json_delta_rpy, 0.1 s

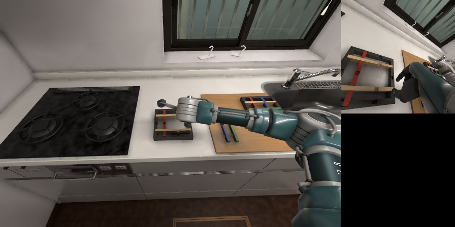R 552 -99 82, 4 0 -100, 90 -43 4, 11, tips 15 29 125, 15 66 126, 7 43 70, -10 40 62, -22 40 57. Base. Head -2 47. Camera 133 -5 596, 68 -2 -73, -3 -100 0

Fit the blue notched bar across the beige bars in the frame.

{"arm": {"position": {"x": 0.5, "y": -27.2, "z": 0.4}, "rotation": {"roll": 0.1, "pitch": 0.4, "yaw": -9.6}, "middle": {"middle_x": -0.5, "middle_y": 0.1, "middle_z": 1.0}, "ring": {"ring_x": 0.0, "ring_y": -0.1, "ring_z": 1.1}}}
